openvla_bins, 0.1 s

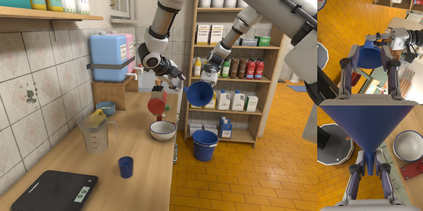R 205 -30 874, -34 92 -22, -89 -23 40, 17. L 88 -93 789, 54 34 77, 39 -91 13, 43. Camera 537, 1 -92 -40

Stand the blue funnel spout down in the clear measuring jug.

128 128 128 128 128 128 22 131 130 132 130 129 130 105
